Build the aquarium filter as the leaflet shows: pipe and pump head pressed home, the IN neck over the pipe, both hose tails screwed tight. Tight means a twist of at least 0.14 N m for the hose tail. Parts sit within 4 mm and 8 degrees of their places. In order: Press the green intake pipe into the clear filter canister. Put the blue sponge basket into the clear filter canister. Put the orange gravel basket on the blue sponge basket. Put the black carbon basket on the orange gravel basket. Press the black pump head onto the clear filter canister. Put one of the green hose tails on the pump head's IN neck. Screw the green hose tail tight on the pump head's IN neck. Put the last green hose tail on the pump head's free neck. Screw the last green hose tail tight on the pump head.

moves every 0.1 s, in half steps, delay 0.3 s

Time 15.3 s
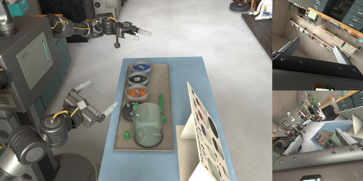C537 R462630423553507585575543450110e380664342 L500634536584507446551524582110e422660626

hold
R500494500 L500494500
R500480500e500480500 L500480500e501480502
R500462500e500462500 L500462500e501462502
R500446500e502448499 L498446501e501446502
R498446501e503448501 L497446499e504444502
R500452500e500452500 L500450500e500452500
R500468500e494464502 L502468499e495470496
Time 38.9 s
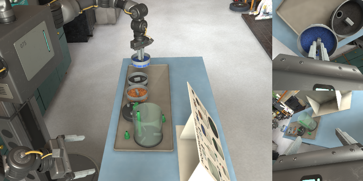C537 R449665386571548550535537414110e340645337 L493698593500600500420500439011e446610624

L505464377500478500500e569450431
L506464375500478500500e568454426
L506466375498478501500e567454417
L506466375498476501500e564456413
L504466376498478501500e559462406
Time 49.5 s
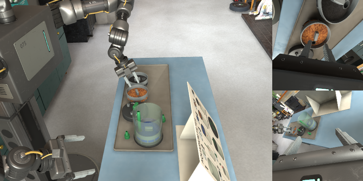C537 R449665386571548550535537414110e340645337 L483702531531595494591472529038e476605586

L507526500505500533500
L504528499504500527500
L504532499502500518500
L503534501501500509500
L500530500
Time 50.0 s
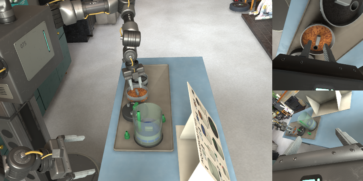C537 R449665386571548550535537414110e340645337 L485709531504600499596497528038e478607583

L500522500
L500514500
L500506500
hold
hold
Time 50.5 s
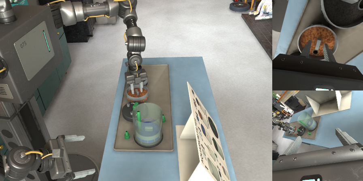C537 R449665386571548550535537414110e340645337 L486715531500600500596500528038e478612581

L500500500500500500462
hold
hold
hold
hold
hold
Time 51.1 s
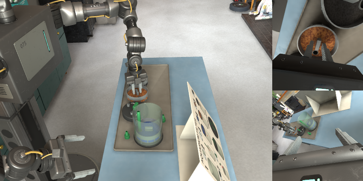C537 R449665386571548550535537414110e340645337 L486716531500600500596500528020e478612581

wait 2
L498490501
L498476501
L500454500
Re500502500 L500436500e499450506
L500424500
L500422500
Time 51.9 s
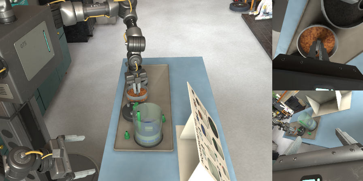C537 R449665386571548550535537414110e340645337 L486713531500600500596500528011e478609582

L500440500
L500460500
L500482500
hold
hold
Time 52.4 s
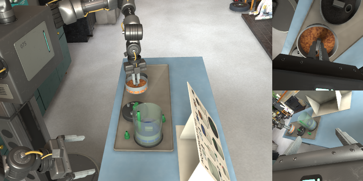C537 R449665386571548550535537414110e340645337 L486698531500600499596500528011e477600584

L502494492500486500500
L502486482500468500500
L506474462500440500500
L510464447500416500500
L512456436502398499500
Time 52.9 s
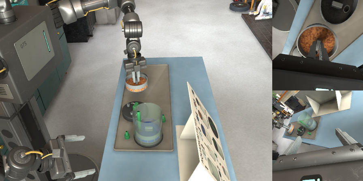C537 R449665386571548550535537414110e340645337 L486696530500600500594500533011e477598583

L511454432500390500500e514470439
L511454432500388500500e511456432
L511452432500388500500e508456434
L511454432500388500500e505458433
L511454432500388500500e502460436
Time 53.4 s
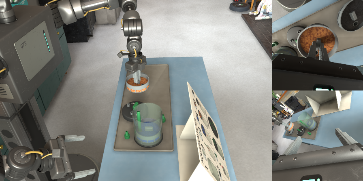C537 R449665386571549550535537414110e340645337 L488688519500600500556500583011e480595574

L512454433500388500500e500466437
L512454433500388500500e496462435
L511458432500386500500e496470435
L511468432500388500500e496478435
L510482433500388500500e496486430
